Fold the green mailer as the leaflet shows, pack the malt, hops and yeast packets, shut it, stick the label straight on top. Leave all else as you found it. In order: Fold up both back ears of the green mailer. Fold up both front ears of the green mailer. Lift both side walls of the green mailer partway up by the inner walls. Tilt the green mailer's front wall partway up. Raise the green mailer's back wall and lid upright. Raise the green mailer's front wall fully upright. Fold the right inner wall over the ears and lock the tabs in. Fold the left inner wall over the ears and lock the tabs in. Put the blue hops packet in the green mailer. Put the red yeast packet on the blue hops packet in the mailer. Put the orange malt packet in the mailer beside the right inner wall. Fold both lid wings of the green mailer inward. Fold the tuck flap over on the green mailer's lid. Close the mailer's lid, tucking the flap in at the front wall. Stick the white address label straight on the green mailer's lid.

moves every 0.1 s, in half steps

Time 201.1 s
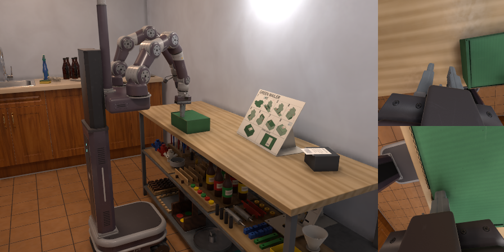C516 R488628750495600498590505543000e470509725 L485610805516598507510506401030e435500781

R497480497
R500464496
R509452490500500500532
R527446480
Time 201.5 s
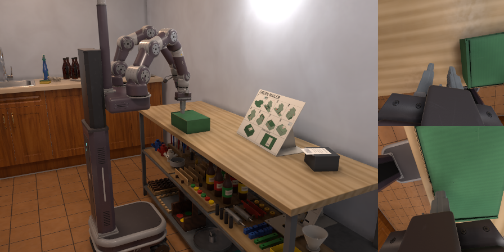C516 R489621749496600498590505543009e468504721 L485610805516598507510506401030e435500781

R540446471
R547450463
R547454463
R527472476
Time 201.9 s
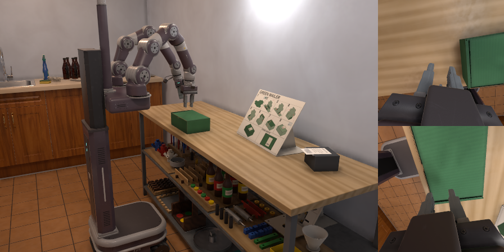C516 R499610742495600498590505543032e470498712 L485610805516598507510506401030e435500781

R507492491
hold
hold
hold
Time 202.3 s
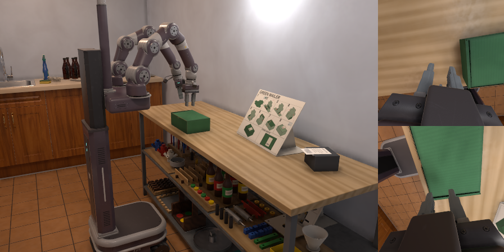C516 R500609741495600498590505543032e471497712 L485610805516598507510506401030e435500781

R497498499
hold
R497498499
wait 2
B500497500
B502487498
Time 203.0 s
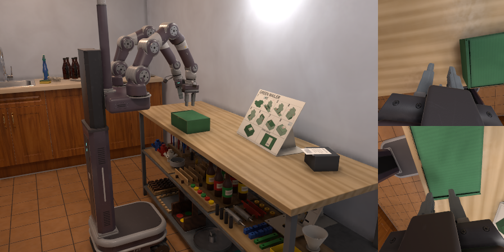C516 R500609741496600498590505543032e471497711 L485610805516598507510506401030e435500781

B504474497
B506461496
B507451494
B508444493
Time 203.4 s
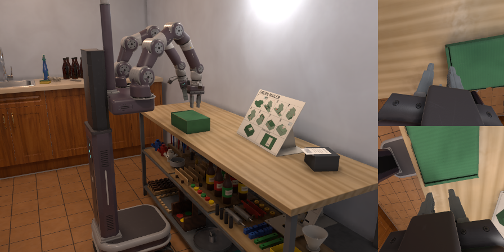C516 R508609729496600498591505542032e480497697 L493610793516598507509506401030e445500767

B508441493
B508442494
B508446494
B507453494
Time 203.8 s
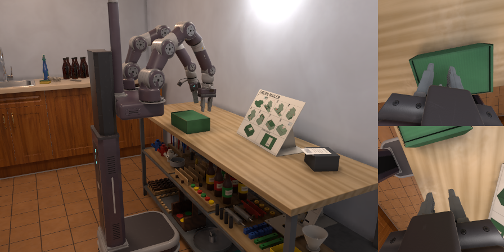C516 R525609702495600498592505540032e494497674 L512610766516598507507506400030e461500745

B505463495
B503476497
B502489499
hold
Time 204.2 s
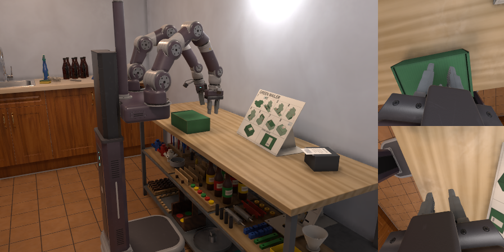C516 R532609690495600498592505539032e501497664 L519609755516598507506506400030e468500734

hold
hold
hold
hold
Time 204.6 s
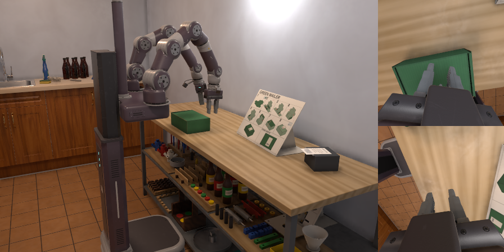C516 R531609692496600498592505539032e501497664 L519610756516598507506506400030e468500735

hold
hold
hold
R502500499
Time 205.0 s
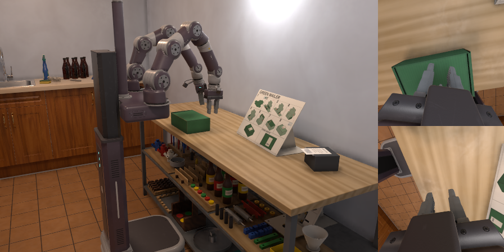C516 R531609691495600498592505539032e501497664 L519610756516598507506506400030e468500734

R521504493502502495500
R559512484507506486500
R604522468512512476500
R646528446516516465500
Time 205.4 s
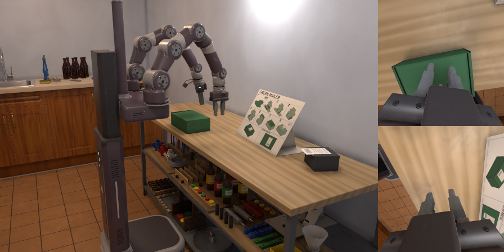C516 R544612688505600503594494534032e506500661 L519610756516598507506506400030e468500735

R682530416518518454500
R698524382516520446500
R699516348516522439500
R685504315513522436500
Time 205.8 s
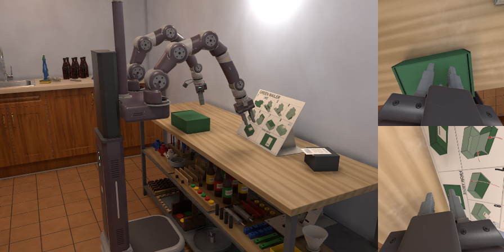C516 R581617668537592511590461519032e522510646 L519610756516598507506506400030e468500734

R658492292511520437500e555556378 Le503504501
R627482279506518437500e540560371
R583478288502518441500e519556379
R547476314498516449500e506550394
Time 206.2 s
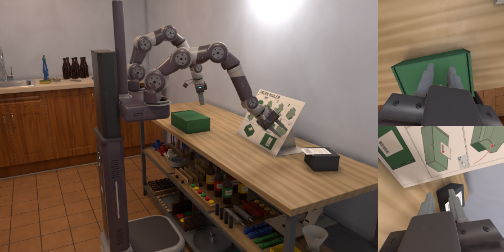C516 R614616618578562508562422503032e530522619 L519610756516598507506506400030e467500734

R521476346498512458500
R505480386498510468500
R496486428498508479500
R496492469498504490500
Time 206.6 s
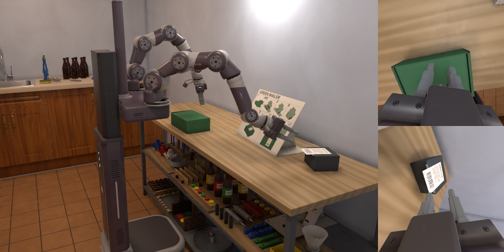C516 R617612592591542502542409500032e529529604 L519610756516598507506506400030e467500734

hold
hold
hold
R506516504501500491500
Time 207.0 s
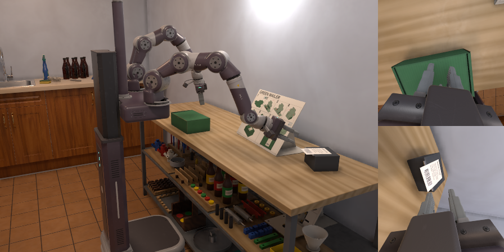C516 R617612591591541501541409500032e529529603 L519610756516598507506506400030e467500734

R516536508501500482500
R520544511500500478500
R519542514500498478500
R519542514500498478500
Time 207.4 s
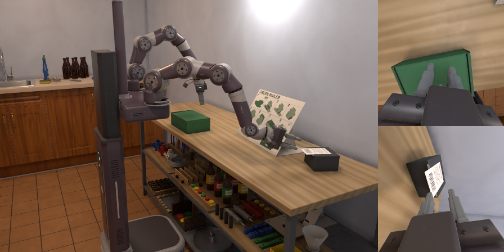C516 R622621593596528502528404500032e532545603 L519610756516598507506506400030e468500734

R520540511501500480500
R521528509499500483500
R524516505500500485500
R526508505500500489500
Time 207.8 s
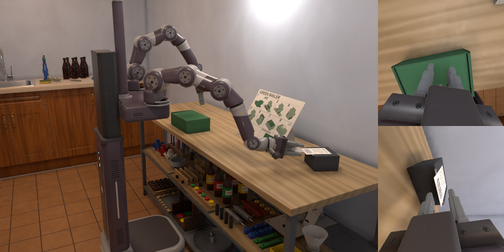C516 R627628595599515503515401500032e533562605 L519610756516598507506506400030e467500734

R523502503500500494500
R519498503
R512498502
hold
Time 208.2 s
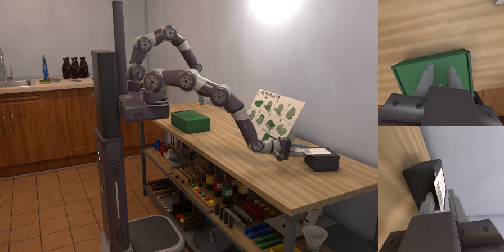C516 R632629595599512503512401500032e534567606 L519610756516598507506506400030e467500734

hold
R498496501500500500468
hold
hold
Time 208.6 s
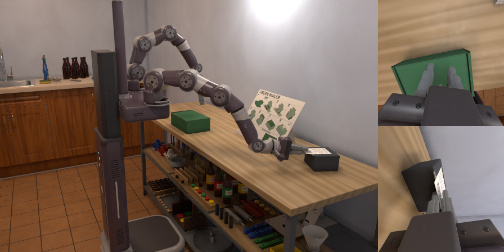C516 R632629595599512503512401500000e534567606 L519610756516598507506506400030e467500734

hold
hold
hold
hold
hold
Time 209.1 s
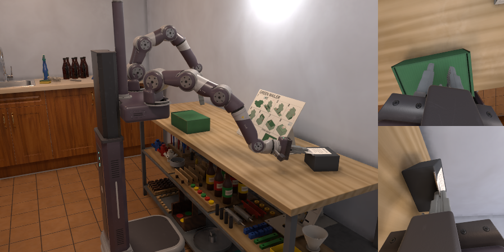C516 R632629595599512503512401500000e534567606 L519610756516598507506506400030e467500734

R496496502
R494486502
R490474502
R477458501
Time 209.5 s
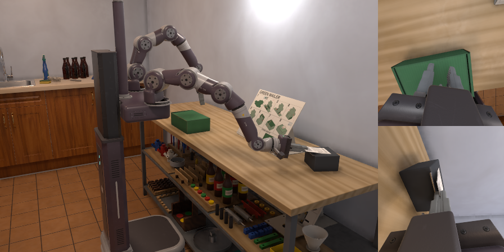C516 R631626595599512503512401500000e534564606 L519610756516598507506506400030e467500734

R465442499
R461438501
R466442501
R480464499
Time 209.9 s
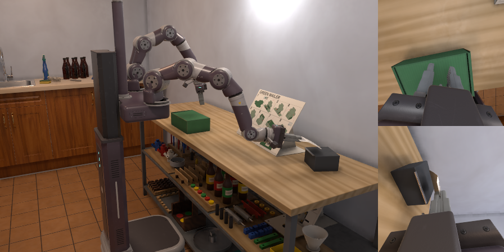C516 R624614595599512502512401500000e533548605 L519610756516598507506506400030e467500734

R493486499
hold
hold
hold
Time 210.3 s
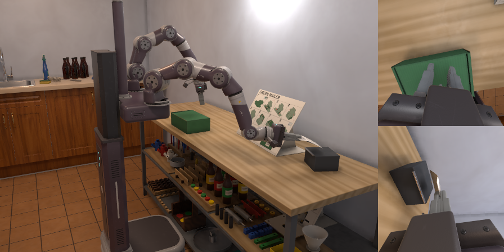C516 R623613595599512503512401500000e532546604 L519610756516598507506506400030e468500734

hold
R497496503
hold
hold
hold
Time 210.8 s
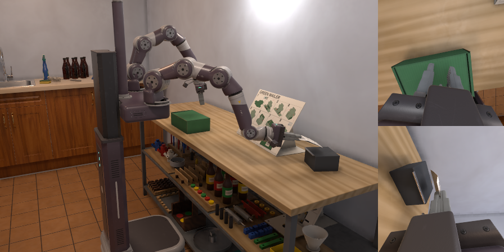C516 R623613595599512503512401500000e532546604 L519610756516598507506506400030e467500734

B498503500
B492510500
R494492502 B483521500
B474532500
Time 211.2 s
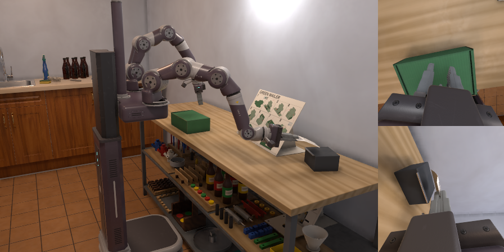C516 R619614598599513503513401500000e527546607 L515610758516599507506506400030e462500737

B468539500
B465544500
B463546500
B464545499
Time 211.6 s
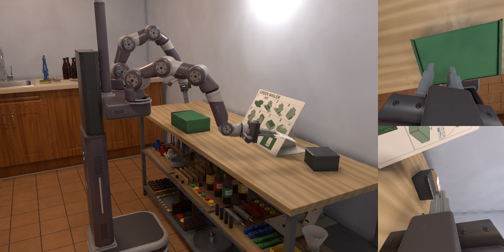C516 R596612609599512503512401500000e505546618 L492609770516598507506506400030e440500748

B468540499
B474533500
B481524501
B489514500
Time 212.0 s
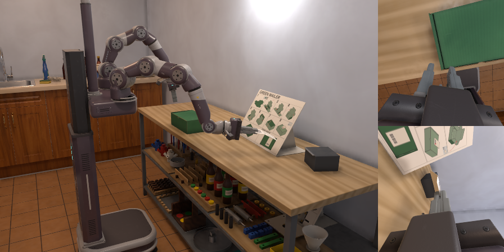C516 R580612618599512502512401500000e488546627 L475609778516598507506506400030e423500757

hold
hold
hold
hold
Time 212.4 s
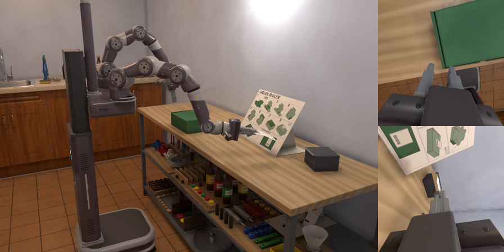C516 R578613618599512502512401500000e487546628 L474610779516598507506506400030e422500758

hold
hold
hold
R500500500
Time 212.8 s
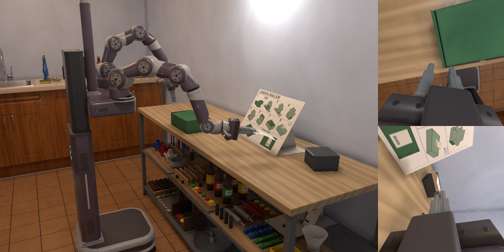C516 R578613618599512502512401500000e487546627 L474610779516598507506506400030e422500758

hold
hold
R460494529500496500500 L499498507500508500470
R423492555500494500500 L503498514503514501500
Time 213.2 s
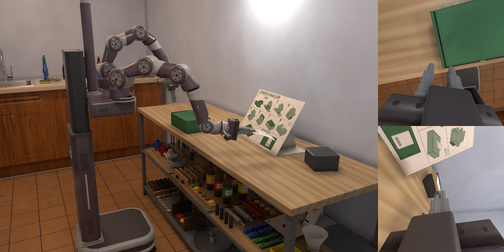C516 R575613621599513504513401500000e487544628 L474610779516598506503506400016e422500758

R414488564499494498500 L505500517503516501500
R415490567499492498500 L505500517503516501500
R419494570500490500500 L506498515504516500500
R424494573500490500500 L505498513504516500500
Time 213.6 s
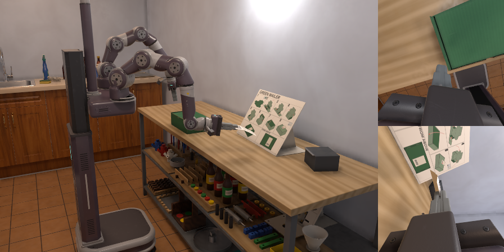C516 R558612633599513508513401501000e484537633 L476610783516599507492508401000e424502760

R430494581499492498500 L506500515503518501500
R435496589499490498500 L507500517503518501500
R443496593501490497500 L505498517503516501500
R448498593501490497500 L504498516503516501500
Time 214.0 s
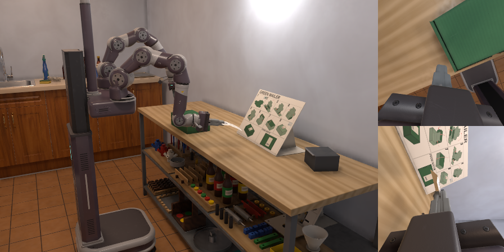C516 R542611654598513515512401502000e483536645 L478610786515599507477510403000e425503761

R450498594499490498500 L506498515504516500500
R449498597500490500500 L505500513504516500500
R453496595500490500500 L503500514503516501500
R453496595499490498500 L506498515503516501500
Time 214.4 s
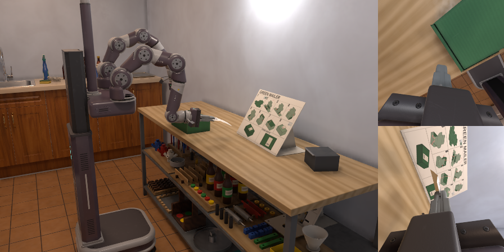C516 R531611675597513522512401503000e481536663 L479610789516599507465512407000e426504763

R451498596500492500500 L506498515503516501500
R448498595500492500500 L506500515503516501500
R444498590499490498500 L506498515504516500500
R440498585499490498500e453506591 L505498513504518500500e503506503
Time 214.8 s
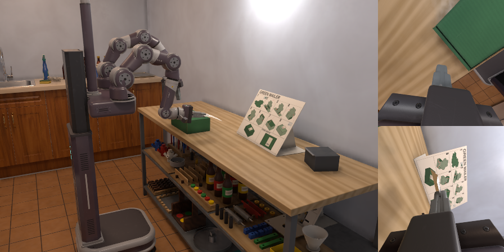C516 R520611696595512528512401504000e473536685 L481610793515599507454514413000e427506765

R435498583500492500500 L505498513503518501500
R434500581500492500500 L505498513503516501500
R441500583502490499500 L506498515502516499500
R446500585502490499500 L505498513503516501500
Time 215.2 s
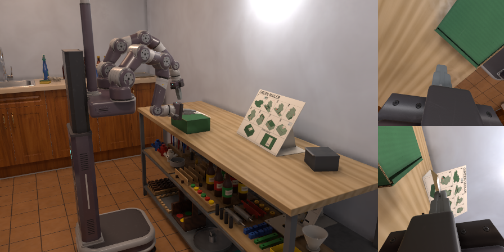C516 R506611715593512534511401504000e458537703 L483610796516598507442515420000e428508767

R458502582500492500500 L507498512504516500500
R468502580500492500500 L507498512504516500500
R475502582500492500500 L507500512503516501500
R480504582500492500500 L507498512503516501500
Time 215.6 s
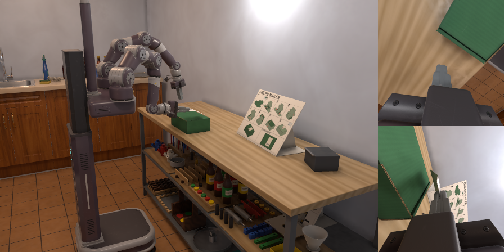C516 R499612732592512539511401505000e446537713 L484610799516599507433516427000e429509768

R482504581500492500500 L507498512503516501500
R481504575 L505498511504516500500
R487502547500496500500 L502498506
hold
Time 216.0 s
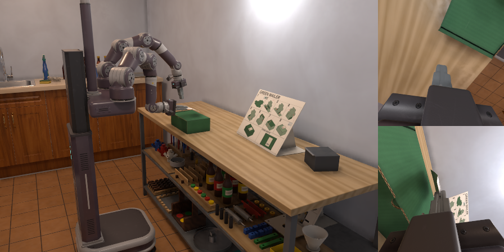C516 R495614750590512542510401505000e439539718 L486611802516598507425517436000e429511770

R499496498501498502500 L500496496500500500500
hold
L499498498
hold
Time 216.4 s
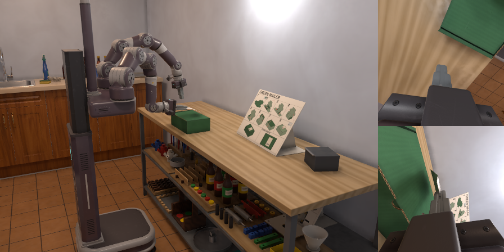C516 R495613750589512543511401505000e439538718 L486610802516598507425517436000e429511770

hold
R500500496
R501500493
hold
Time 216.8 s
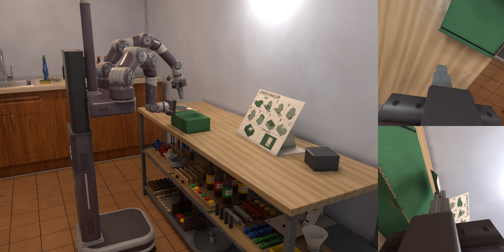C516 R495614749589512543511401505000e440538718 L486610802516598507425517436000e429511770

hold
hold
R497504499 L511498478495500498500
R498510501500502500500 L522500459490500496500
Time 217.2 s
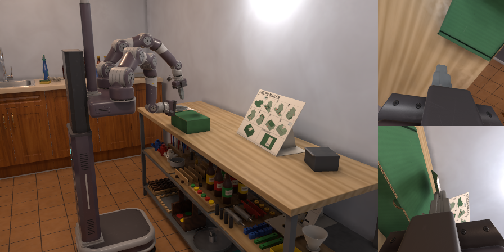C516 R495614749589512543511401505000e440539718 L488611799517598504425516435000e430511769

R498512501 L526500453487500495500
R497512499500502500500 L526500453486500493500
R497510499 L527500454486500493500
R498508496 L525500455486500493500
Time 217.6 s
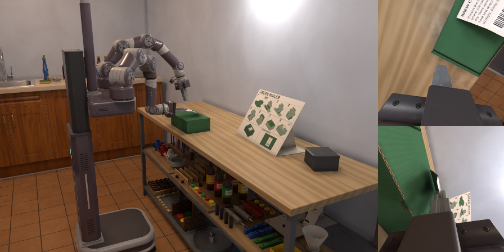C516 R494617750590512542511401505000e439542719 L494611789522597494426513434000e432512767

R498506496 L526500453486500493500
R499506498 L526500453486500493500
R499508498499500503500 L527500454486500493500
R498508496498500505500 L525500455486500493500
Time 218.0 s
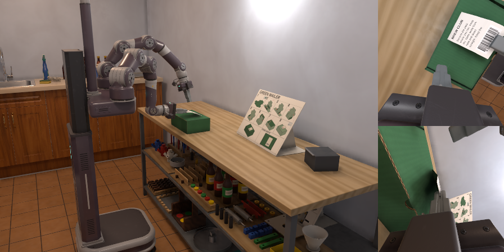C516 R494619750590513542512401506000e439543719 L499612781526595486427510433000e434514765

R496506495498500505500 L524500453486500493500
R496506495498500505500 L524500453486500493500
R497506497496500506500 L524502453486500493500
R497506497495500509500 L526502453487500495500
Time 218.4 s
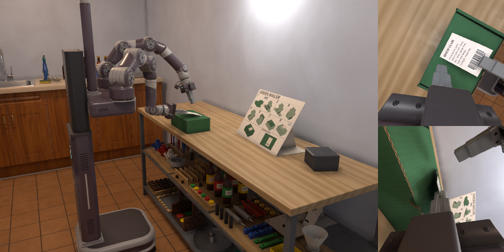C516 R494621749589519541517402509000e439542719 L506612769531592475427506432000e436517763

R497508497496500510500 L527500454486500493500
R497508497495500513500 L525500455488500492500
R497506497493500514500 L521508457489500494500
R497506497493500514500 L520512459491500495500
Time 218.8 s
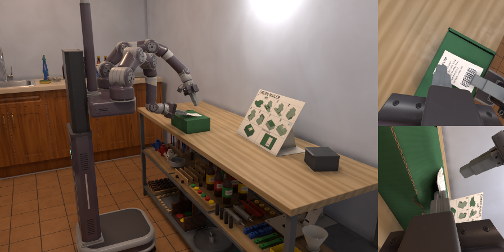C516 R493623749587530540527404513000e439538718 L511614760535588467428503431000e439520761

R498506496495500515500 L518520465
R499504498495500513500 L514526471
R497502499497500508500 L506536482
L500542494
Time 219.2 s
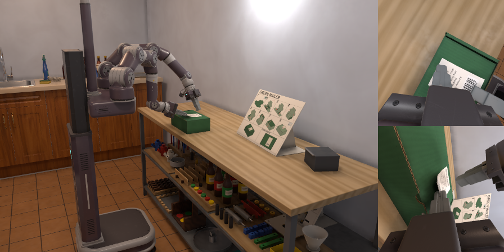C516 R493624749584537539534407516000e440534717 L514621755536587466427503431000e442525759

L497534499
R499498498 L498522501
L499510498
L499502498
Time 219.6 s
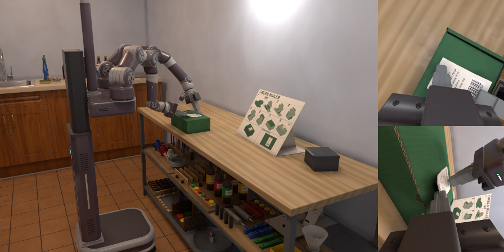C516 R493624749584537539534407516000e440534717 L514626755536587466428503431000e443530759

hold
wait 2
L498500496
L498502496
L499504498
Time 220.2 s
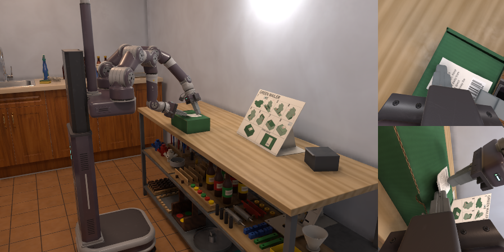C516 R493624749584537539534407516000e440534717 L514626755536587466428503431000e443530759

L497504499
L497506499
hold
hold
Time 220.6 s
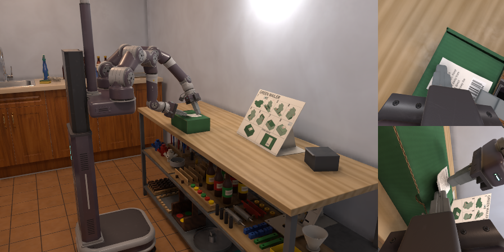C516 R493624749584537540534407516000e440535717 L514626755536587466428503431000e443530759

R499496498498500501514
R499494498
R499492498
R498492494
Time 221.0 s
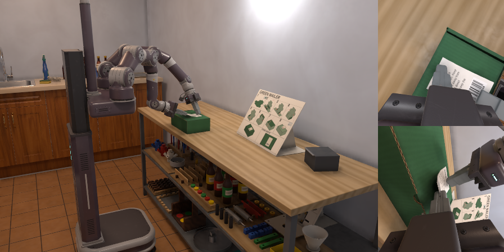C516 R493623749584538539534407516008e441533717 L514626755536587466428503431000e443530759

R493494483
R490494472
R490494465
R492494460 L497504499
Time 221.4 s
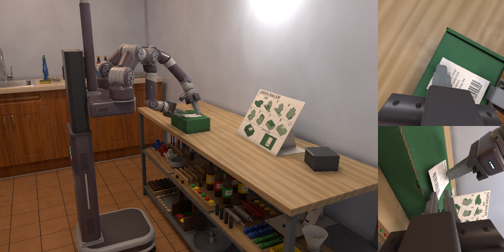C516 R491622743584538539534408516015e440532716 L514626755536587466428503431000e443530759

R503492460 L497494497499500503500
R515488457 L491486493
R519486457 L474486485
R519486457 L456494477
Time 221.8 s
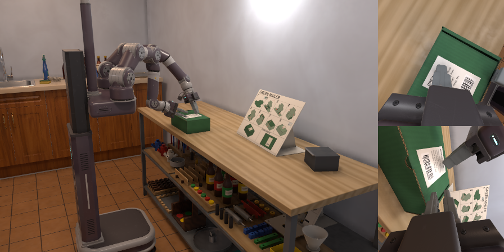C516 R495620734584538539534408517015e445529712 L510625753535587465428502431000e442527759

R519486457 L459502478
R520486459502500499540 L472508485
R522488465502500499540 L486512493
R523490471500502500531 L495512498
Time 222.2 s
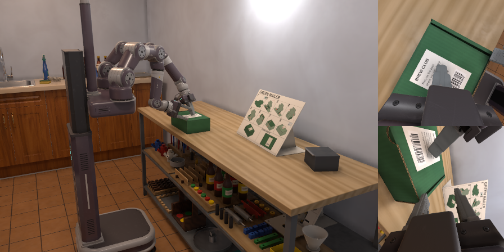C516 R500617725584538540534407516060e452527706 L505627751535587466428502431000e439525757

R522490474 L497508499
R521490476
R522490476 L497500499
R522490476 L495492498
